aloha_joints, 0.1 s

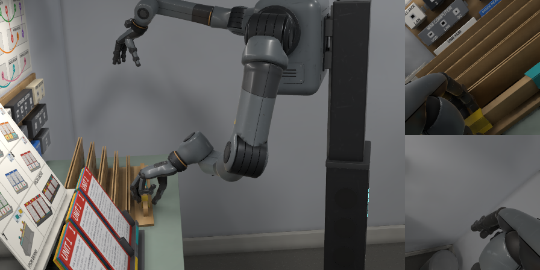R joints 58 61 -34 61 -127 71 -149, 723 -394 357, 0 0 -100, 91 -42 0, 96, tips 17 -13 122, 29 106 123, 6 107 125, -18 107 121. L joints 4 27 -61 96 -38 -75 98, 460 110 35, 25 11 -96, -88 -38 -27, 30, tips 17 -24 124, 26 -70 125, 6 -70 124, -13 -40 66. Torso joints 767. Base. Camera -176 1572 689, 29 -92 -28, -96 -29 -4
[0.073, 0.477, -1.065, 1.680, -0.663, -1.314, 1.717, 0.31, 0.017, -0.024, 0.124, 0.026, -0.070, 0.125, 0.006, -0.070, 0.124, -0.013, -0.040, 0.066, 1.007, 1.064, -0.598, 1.070, -2.225, 1.240, -2.595, 1.00, 0.017, -0.013, 0.122, 0.029, 0.106, 0.123, 0.006, 0.107, 0.125, -0.018, 0.107, 0.121, 0.767, 0.000, 0.000, 0.000]

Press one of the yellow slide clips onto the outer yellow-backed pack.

[0.073, 0.477, -1.065, 1.681, -0.662, -1.314, 1.717, 0.27, 0.017, -0.027, 0.124, 0.026, -0.066, 0.125, 0.006, -0.068, 0.124, -0.013, -0.041, 0.066, 1.007, 1.064, -0.598, 1.069, -2.225, 1.240, -2.595, 1.00, 0.017, -0.013, 0.122, 0.029, 0.106, 0.124, 0.006, 0.107, 0.125, -0.018, 0.107, 0.121, 0.767, 0.000, 0.000, 0.000]
